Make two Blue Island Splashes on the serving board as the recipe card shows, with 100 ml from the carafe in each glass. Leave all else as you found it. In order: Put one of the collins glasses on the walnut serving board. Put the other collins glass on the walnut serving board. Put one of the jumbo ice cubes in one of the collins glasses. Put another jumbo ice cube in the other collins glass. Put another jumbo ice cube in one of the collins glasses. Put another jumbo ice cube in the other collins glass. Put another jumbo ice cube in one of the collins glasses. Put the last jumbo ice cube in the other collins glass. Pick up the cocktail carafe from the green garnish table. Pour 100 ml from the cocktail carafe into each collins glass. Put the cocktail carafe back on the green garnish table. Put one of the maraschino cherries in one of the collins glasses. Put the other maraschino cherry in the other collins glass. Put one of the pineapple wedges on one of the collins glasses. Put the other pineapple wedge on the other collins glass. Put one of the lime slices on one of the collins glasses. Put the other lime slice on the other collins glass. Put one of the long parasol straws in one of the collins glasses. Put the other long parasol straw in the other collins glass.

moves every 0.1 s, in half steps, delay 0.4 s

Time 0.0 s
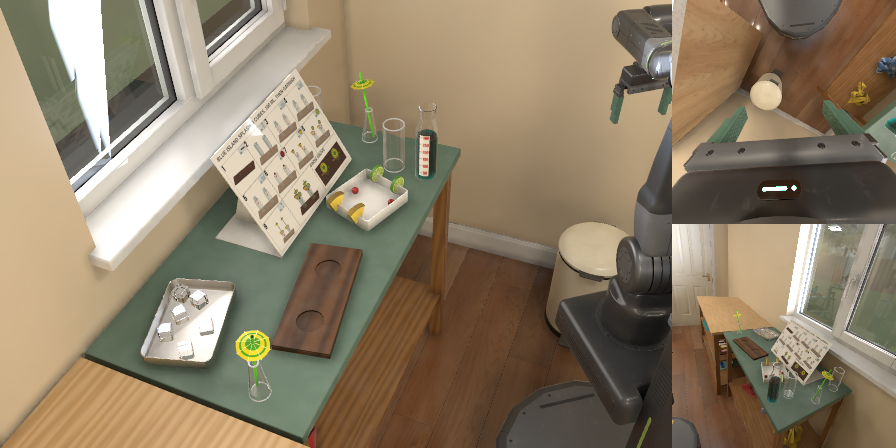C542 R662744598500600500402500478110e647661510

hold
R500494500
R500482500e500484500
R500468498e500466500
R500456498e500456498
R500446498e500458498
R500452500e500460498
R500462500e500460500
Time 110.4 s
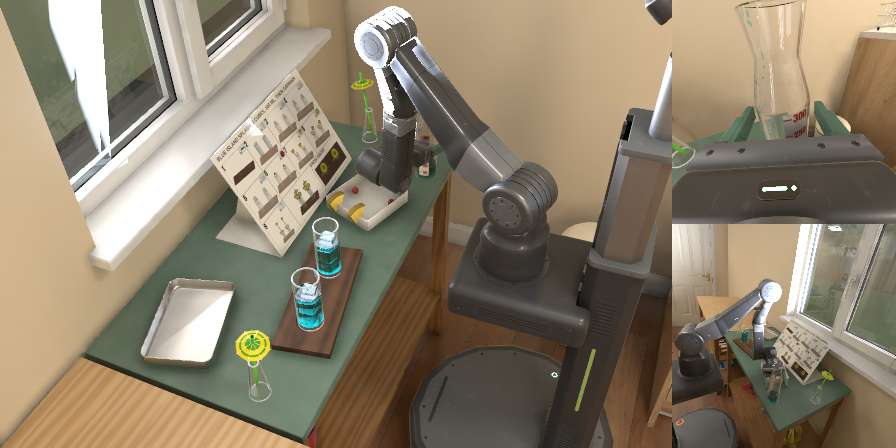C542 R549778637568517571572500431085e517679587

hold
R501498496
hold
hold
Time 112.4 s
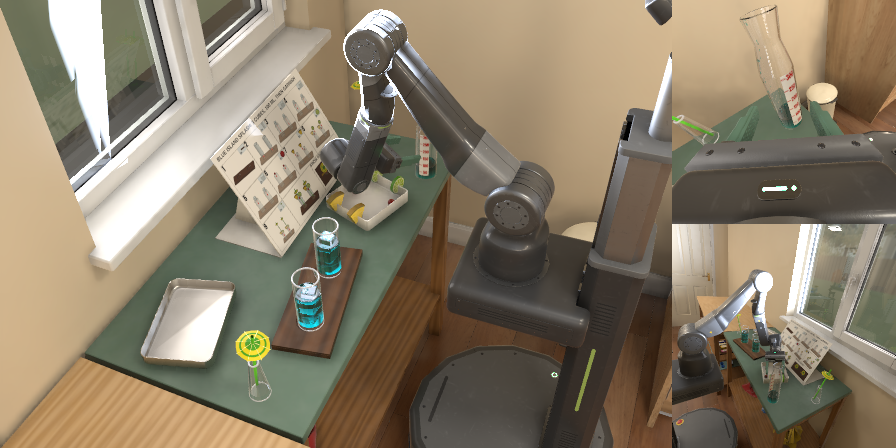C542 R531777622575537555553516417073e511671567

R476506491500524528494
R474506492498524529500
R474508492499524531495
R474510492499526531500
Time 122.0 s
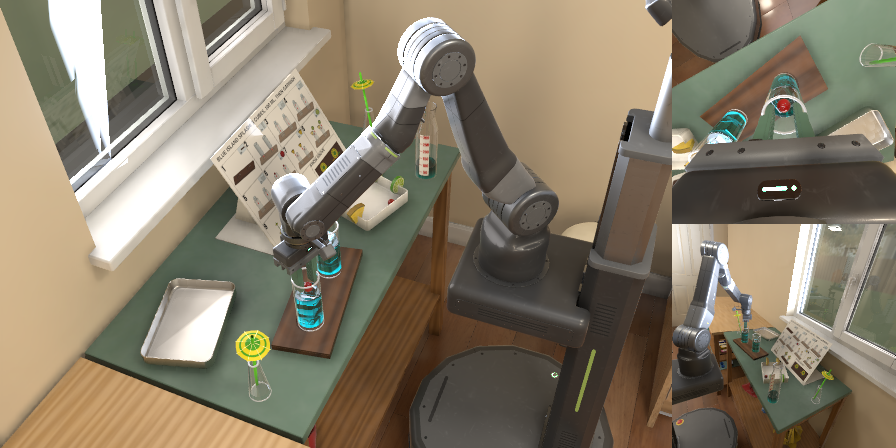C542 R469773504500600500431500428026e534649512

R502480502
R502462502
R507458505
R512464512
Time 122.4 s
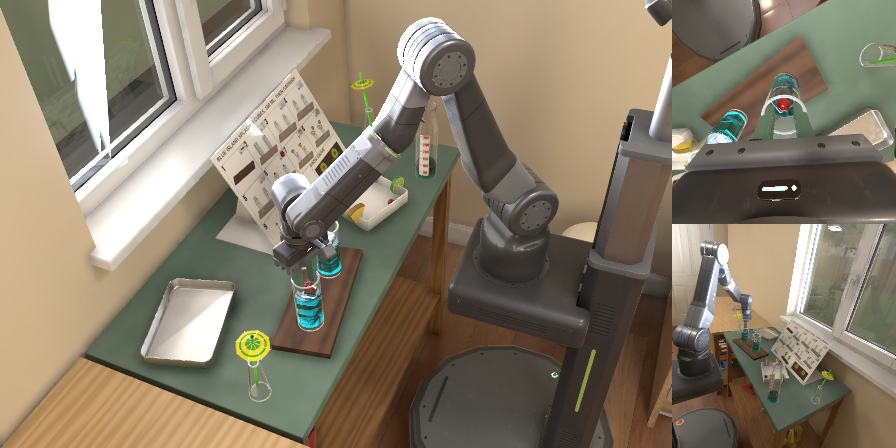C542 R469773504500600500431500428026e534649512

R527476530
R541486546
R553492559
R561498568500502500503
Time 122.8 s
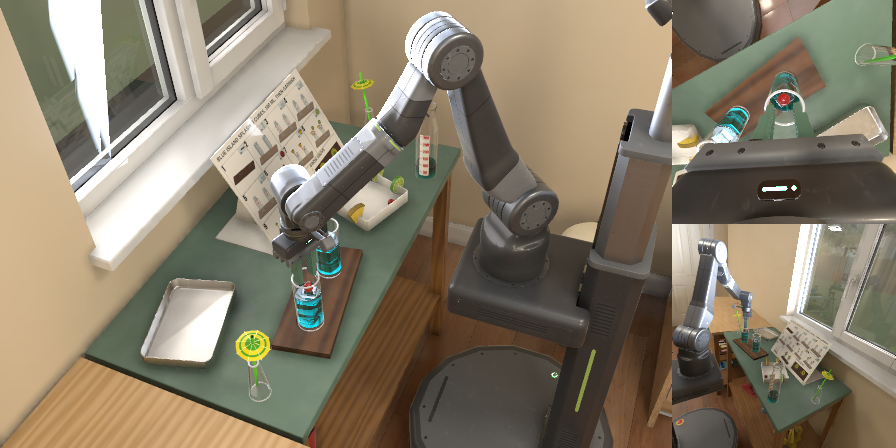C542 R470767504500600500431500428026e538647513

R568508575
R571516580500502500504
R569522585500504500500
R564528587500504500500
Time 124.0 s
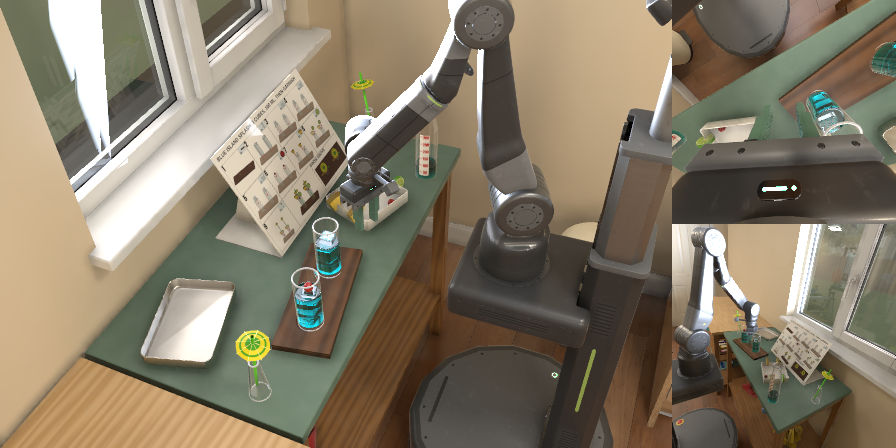C542 R503774551500600499426499432034e553640532

R530532603502508500500
R529530601502506500500
R528530589502506500500
R523530573
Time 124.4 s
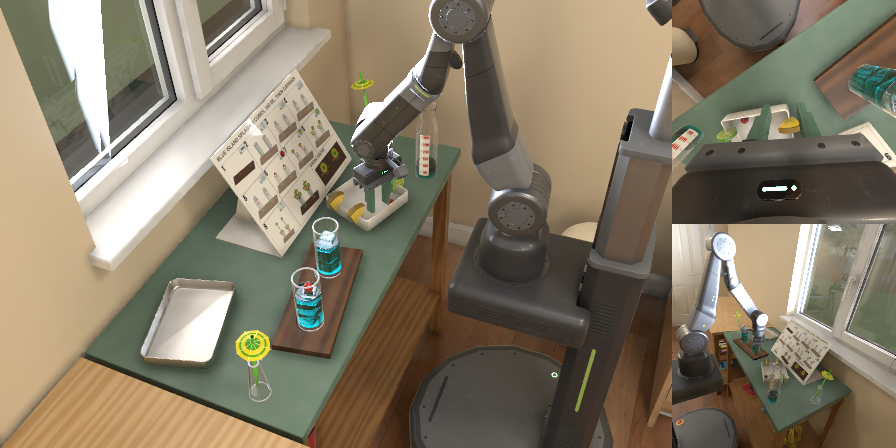C542 R510780570499600499423499436037e547642543

R513528547502502500500
R506524523
R501514508
R500506502
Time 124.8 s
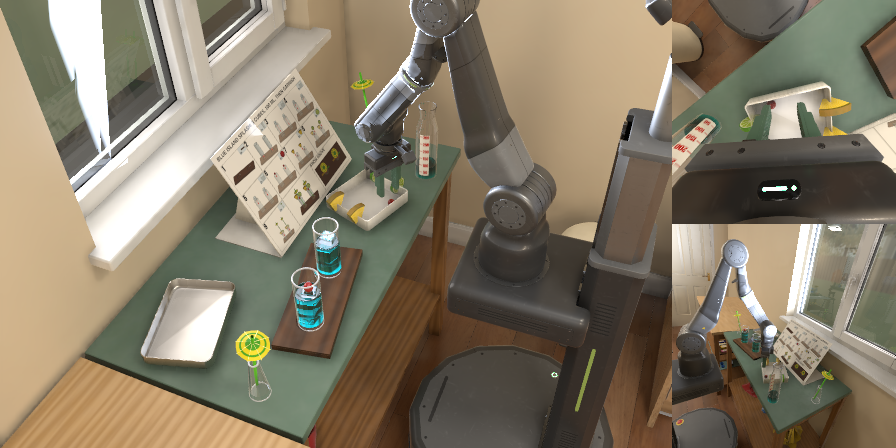C542 R517786592499600499420499440037e542647558

hold
hold
R502498498
hold
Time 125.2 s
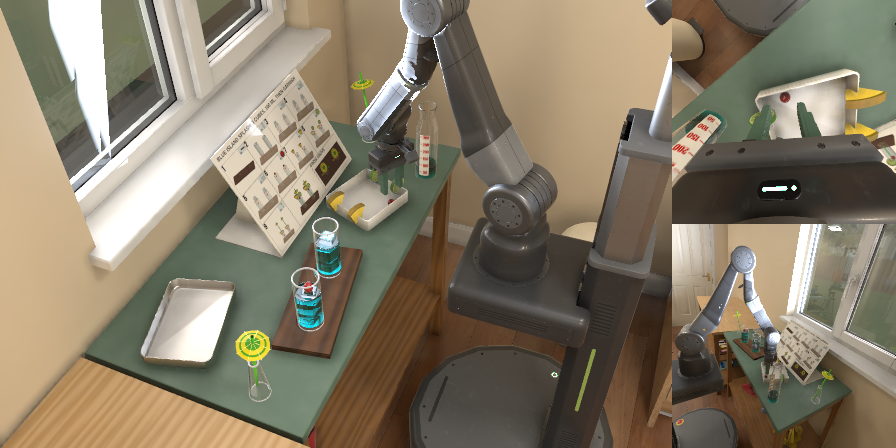C542 R519792601499600500419499441037e539651565

hold
hold
R500500498
R499500496
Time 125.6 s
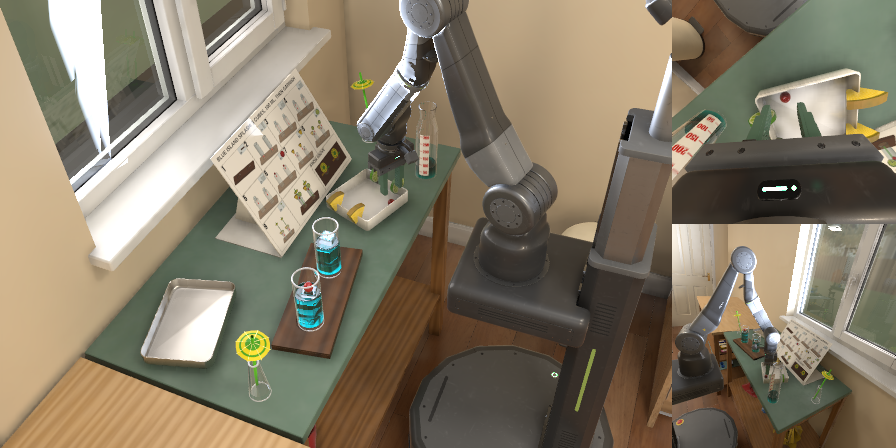C542 R519793601499600500419499441037e539651565

hold
hold
hold
R500508498500496500497
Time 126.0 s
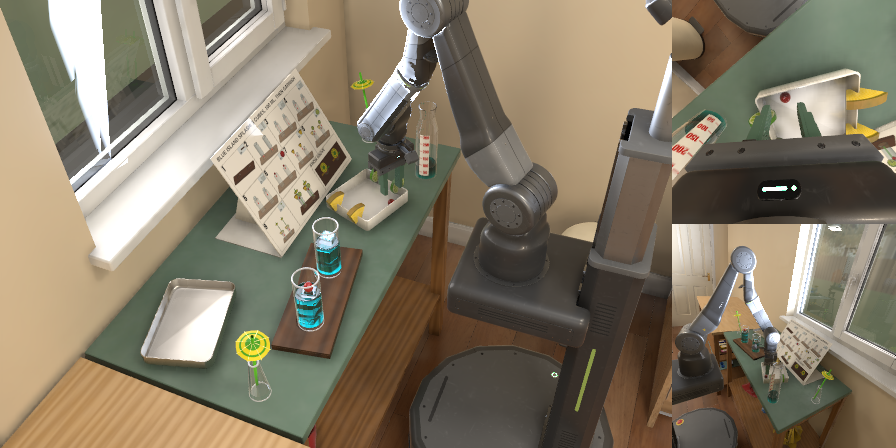C542 R519793601499600500419499441037e539651565

R499520496500492500500
R499534496500490500500
R501540496500488500500
R500536498
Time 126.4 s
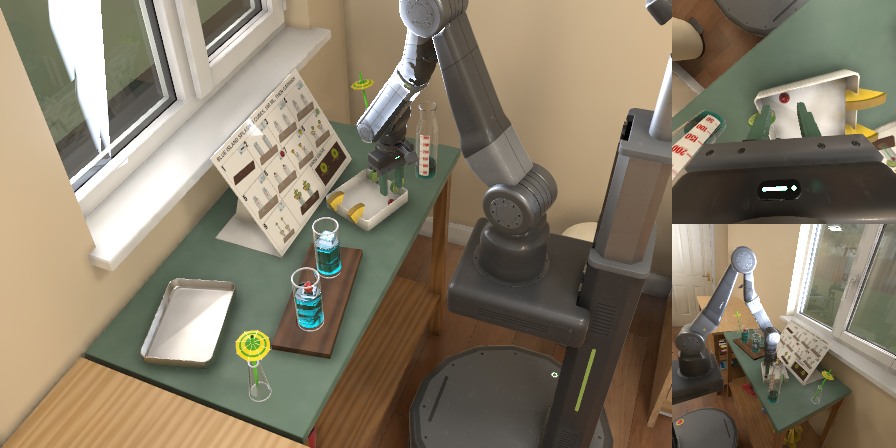C542 R519793601499600500419499441037e538651565

R500528498
R502516498
R502504500502500500497
hold
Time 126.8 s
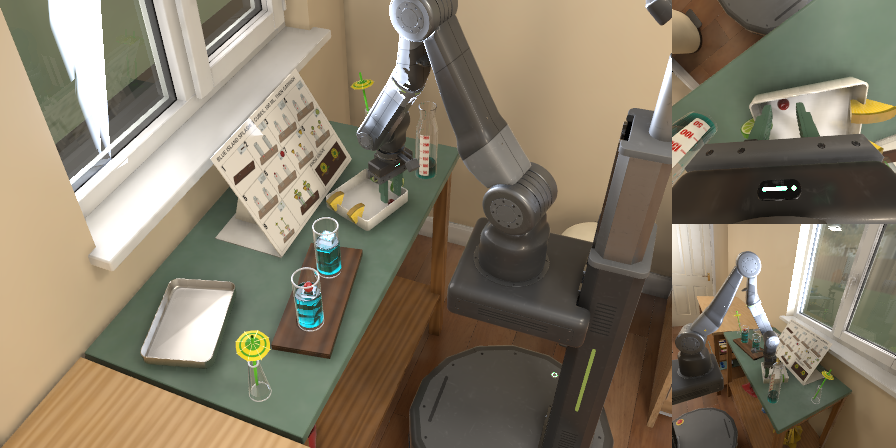C542 R519800600500600500424500435034e533655569

R502500498500500500500
R502500498500500500497
hold
R502500500500500500497
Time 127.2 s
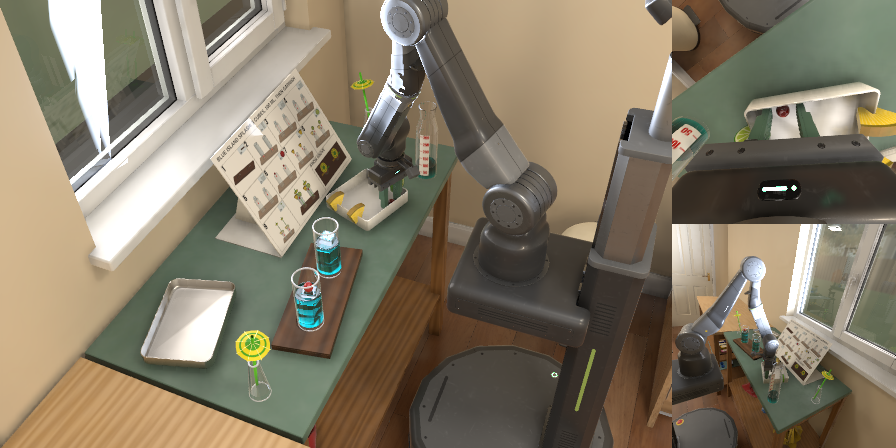C542 R519804600500600500424500435034e530658571

hold
R500498498500500500497
R500498498
R502498498500500500497
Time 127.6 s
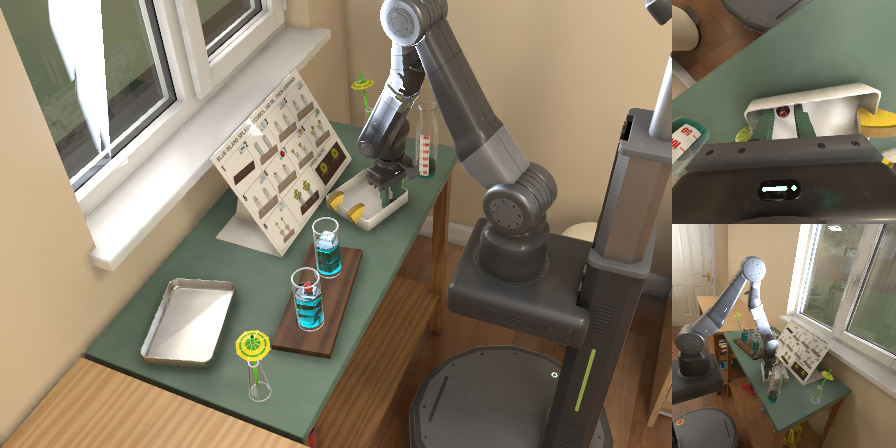C542 R519804600500600500424500434028e530658571

hold
R502500500500500500497
R500496500
R500482500
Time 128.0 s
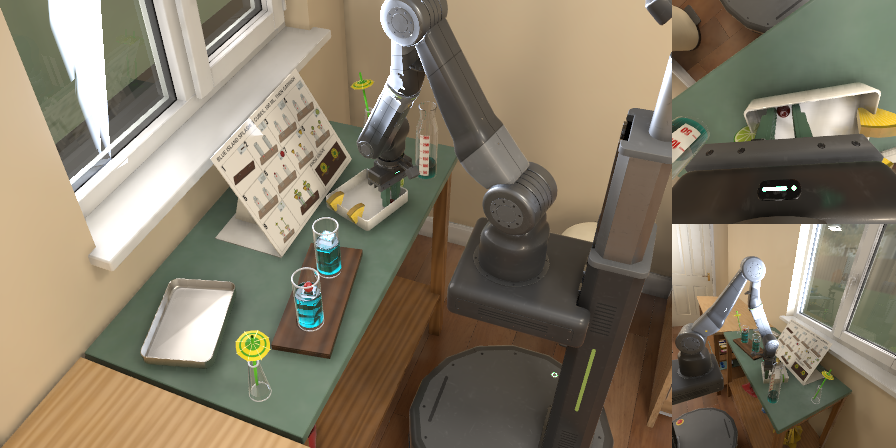C542 R519804600500600500425500434022e530658571

R502468498
R499458492
R494456485
R484454474
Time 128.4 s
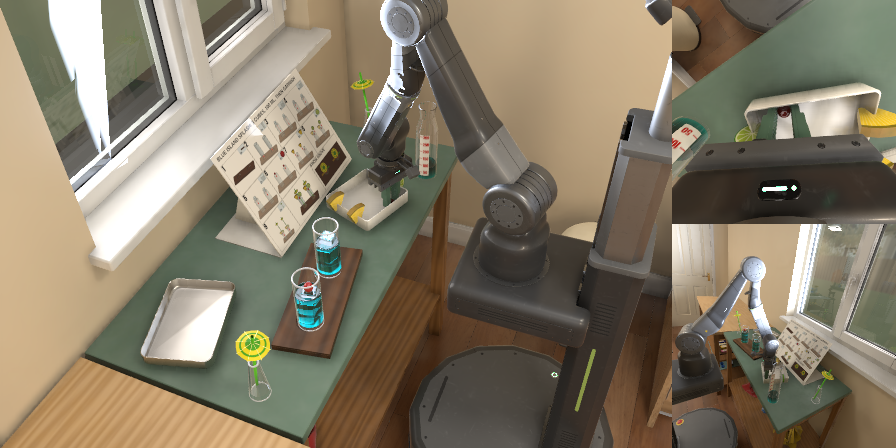C542 R519804600500600500425500434019e530658571

R476452461500498500500
R468446446500496500500
R458442436
R453442428500496500500
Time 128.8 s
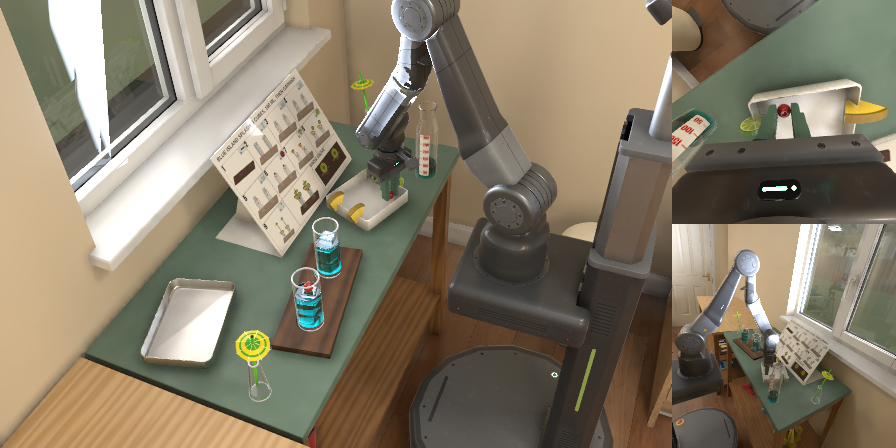C542 R518796599500600500424500434019e536653565

R450444427
R450444427498496500500
R448446427498496500500
R448448425498496502500
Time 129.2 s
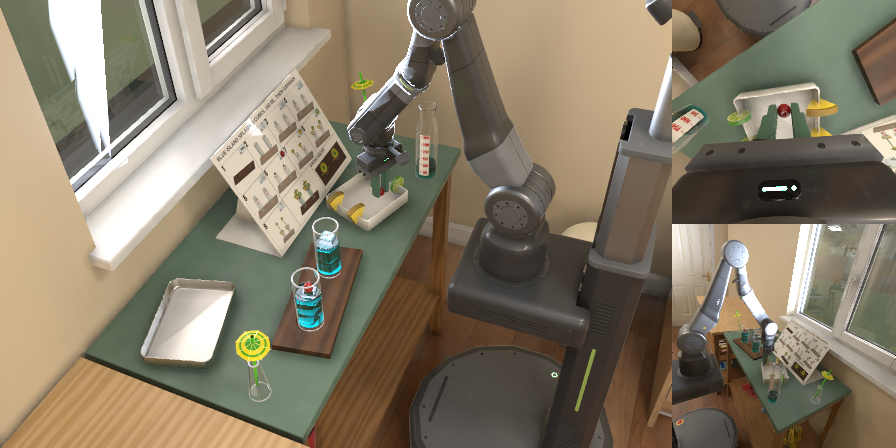C542 R511784588500600500426501433019e542646552

R448450423498496502500
R446456421498496500500
R445466419500496500500
R448480423
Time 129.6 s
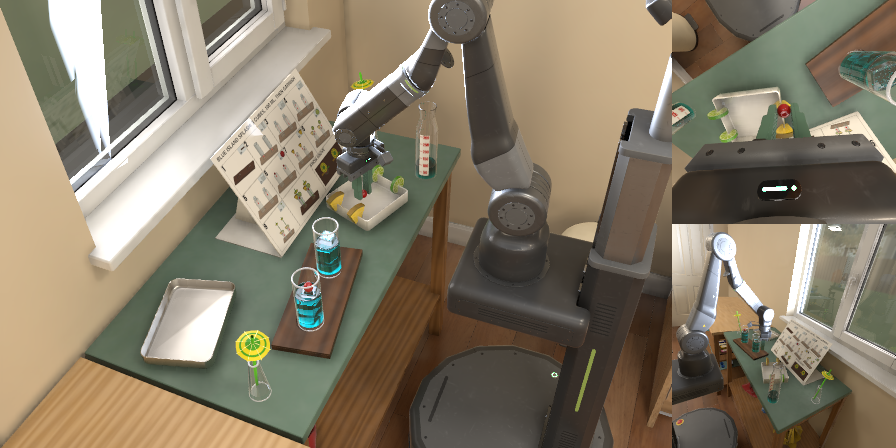C542 R499772572501600500428501431019e548641540

R453492432498498500500
R464504451
R477514469498498500500
R490518485
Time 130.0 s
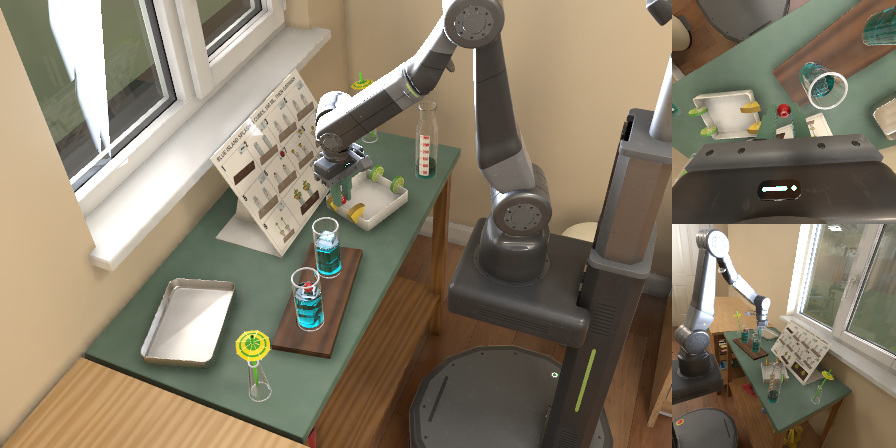C542 R488762555500600501430501429019e551640533

R499520496
R502526500
R502534502
R500536502
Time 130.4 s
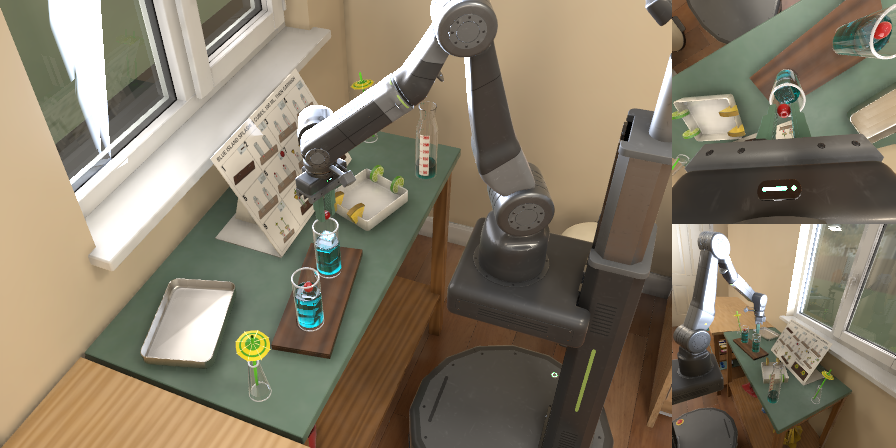C542 R479763543500600500431500428019e546642529

R502530500500500500506
R502516500
R502506500
hold
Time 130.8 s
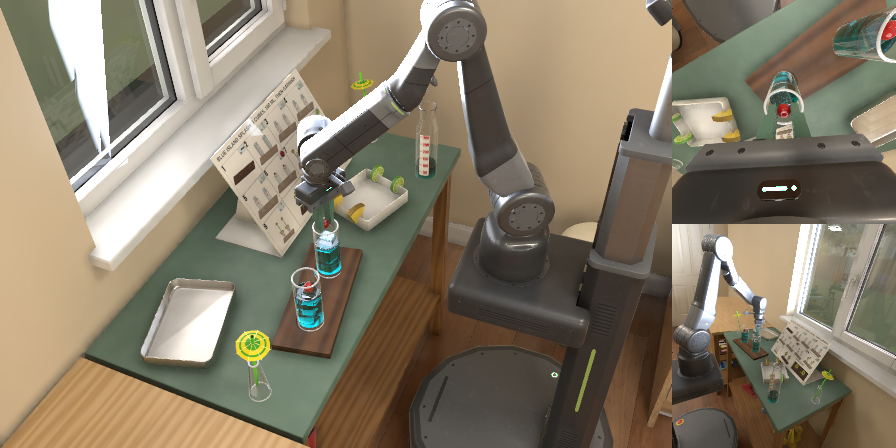C542 R479769543500600500431500428019e542643529

hold
hold
hold
hold
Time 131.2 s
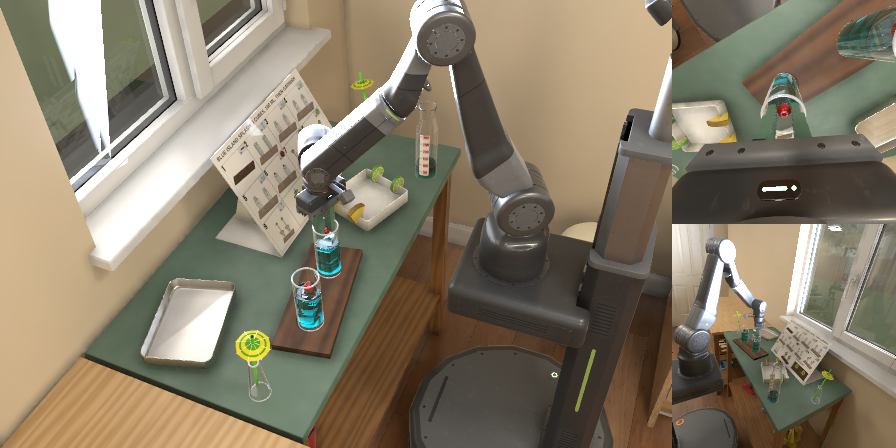C542 R479773543500600500431500428025e538645529

hold
hold
R503498504
hold
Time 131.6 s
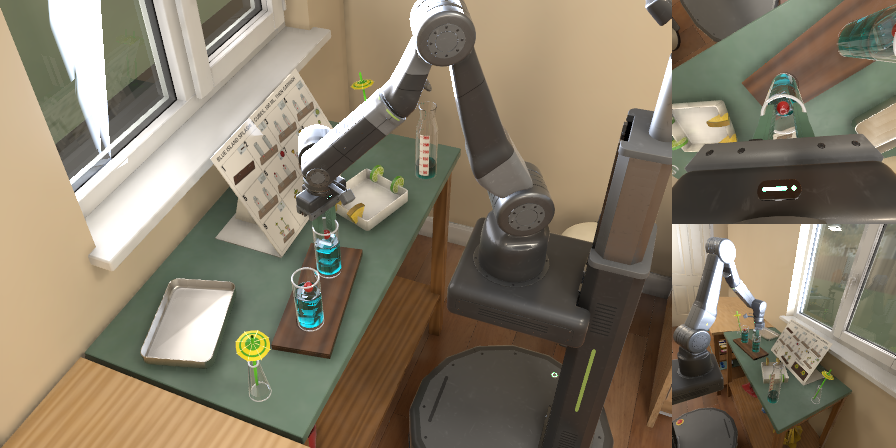C542 R479773543500600500431500428025e538645529

hold
hold
hold
hold
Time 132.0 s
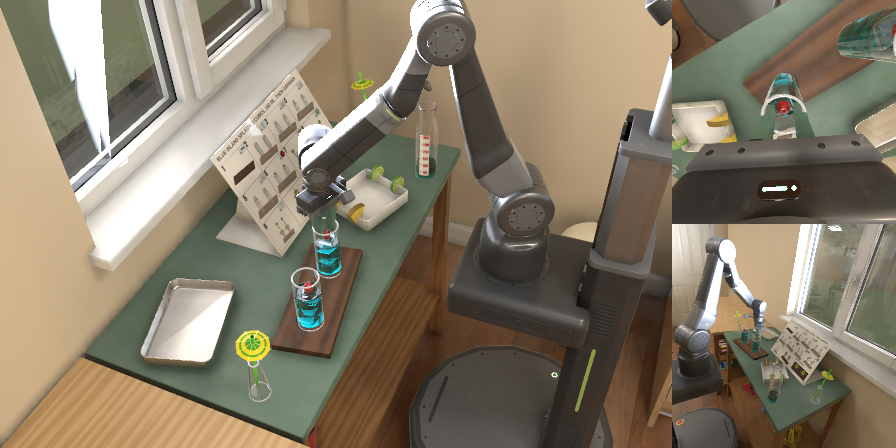C542 R479773543500600500431500428025e538645529

hold
hold
hold
R502482500
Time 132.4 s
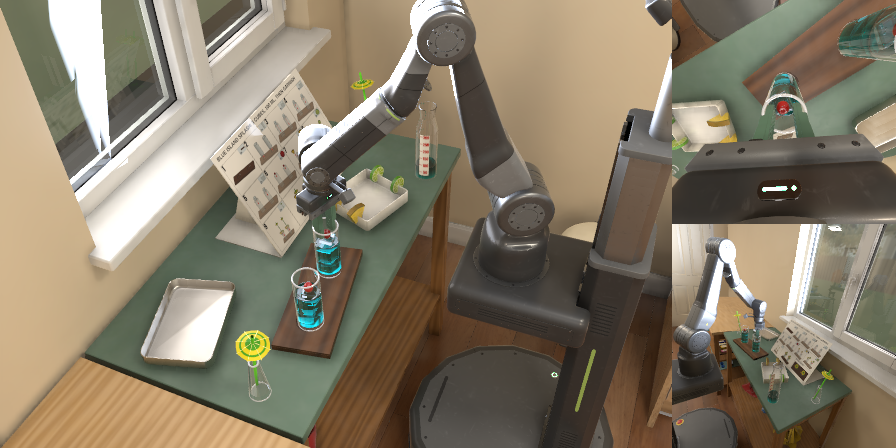C542 R479773543500600500431500428025e538645529

R502464502
R505458505500496502500
R508462511500492500500
R509472521500484500500
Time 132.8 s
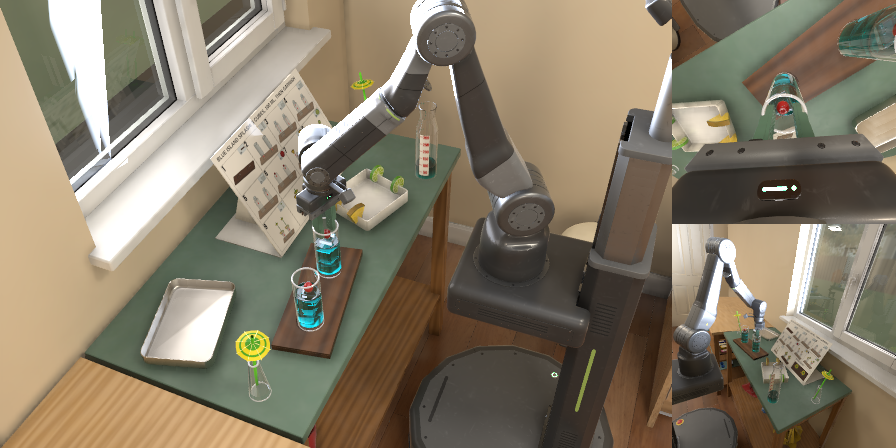C542 R479773543500600500431500428025e538645529

R511482531500476500500
R516490536500470500500
R516496538500468500503
R516500538500468500500
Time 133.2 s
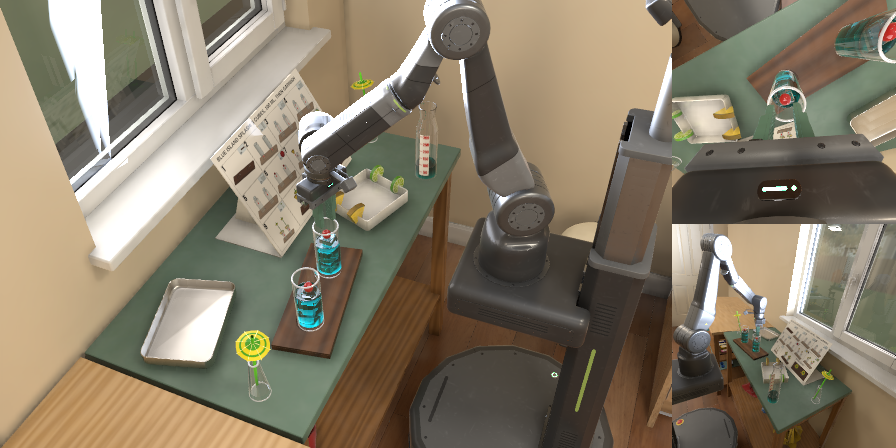C542 R480765544500600500433500426025e545642530

R516502536502468500500
R516504536502466500500
R515508534500464500500
R515512534500464500500
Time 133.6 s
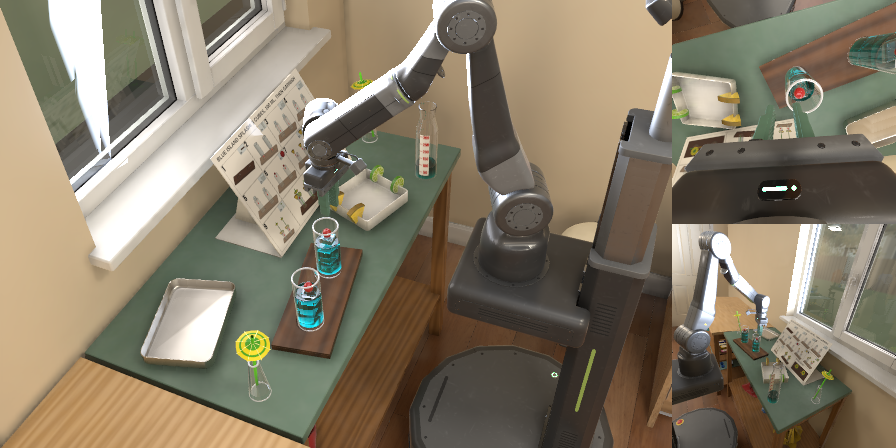C542 R482763550500600500448500415025e548641532

R515516532500464500500
R515518530500464500500
R515520530502464500503
R515522530502462500500
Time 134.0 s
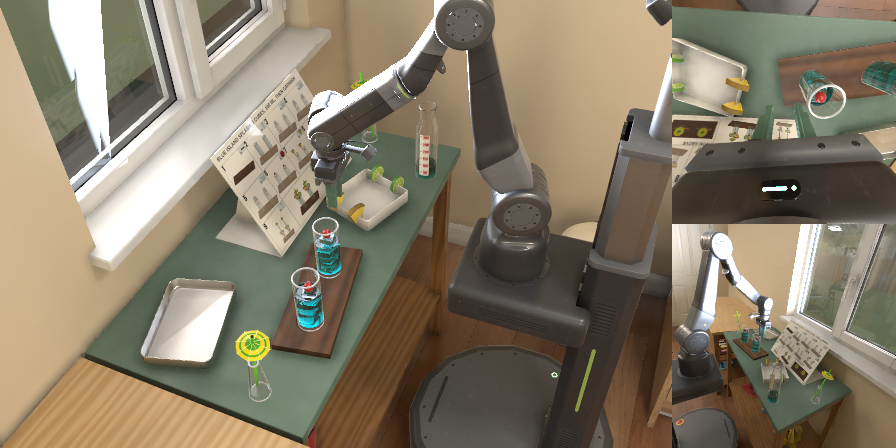C542 R486764559500600500475500403028e548641535

R514524528500462500504
R514524528500464500500
R514524528500464500500
R515522530500462500500
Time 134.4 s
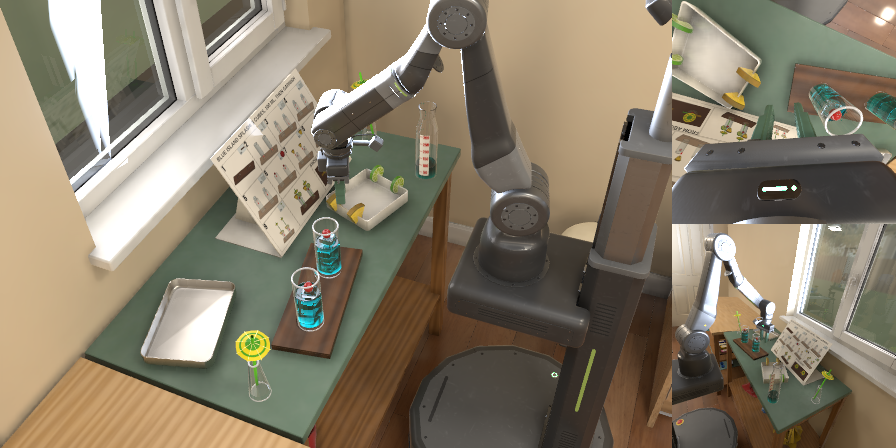C542 R489768566500600500502500400028e546642538

R515522530500462500500
R514524528500464500500
R514524528502464502500
R514524528502464502500
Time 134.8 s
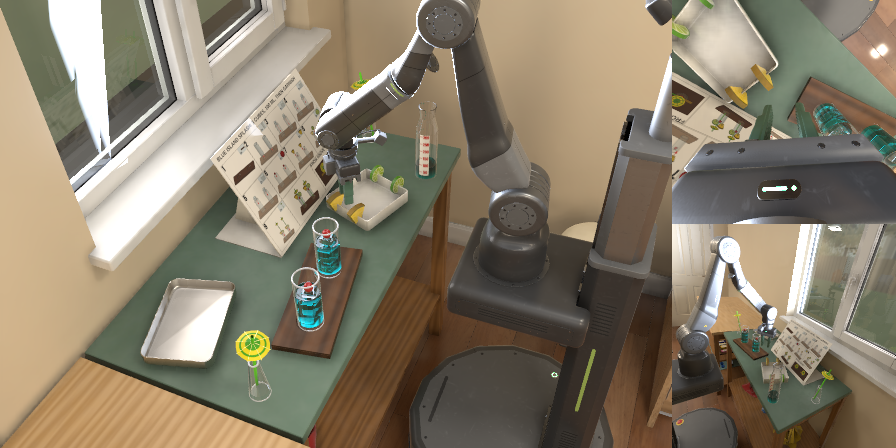C542 R491774573500600500531500405032e542644542

R514526524500466500500
R511528517500476500500
R505526509500488500500
R503516504500494500500
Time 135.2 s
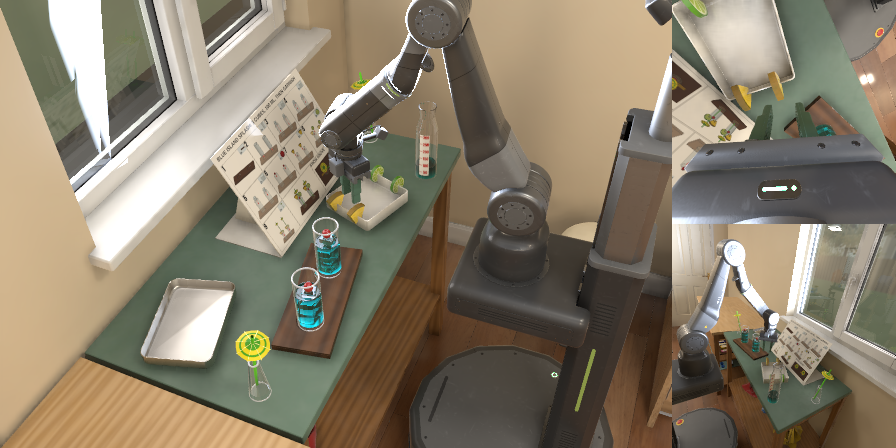C542 R494779579500600500556500417032e538646546

hold
hold
hold
hold
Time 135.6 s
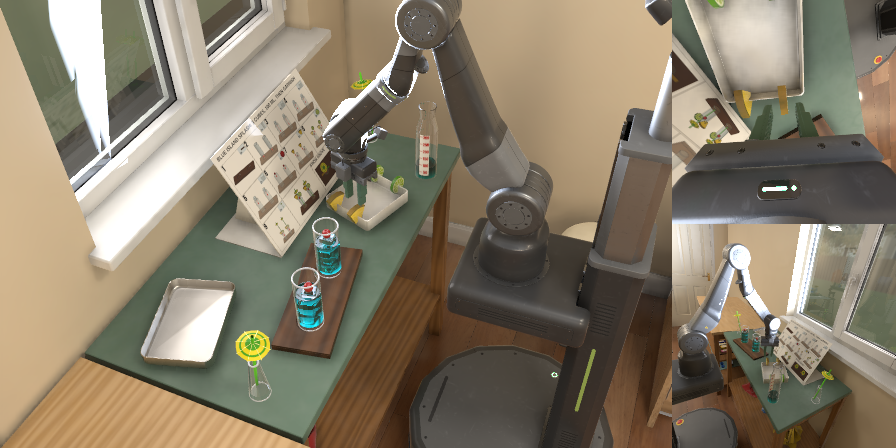C542 R496785583500600500571500429032e534649550

hold
R502500498
hold
hold
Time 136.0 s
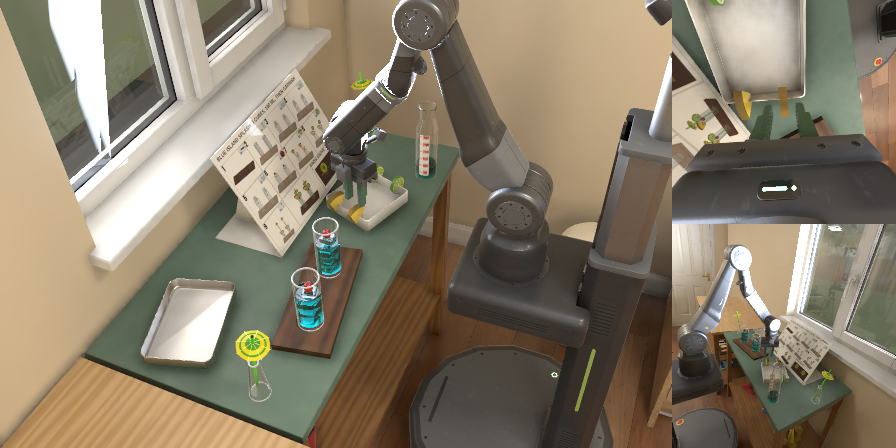C542 R496786584500600500571500430032e533649551

hold
hold
hold
hold
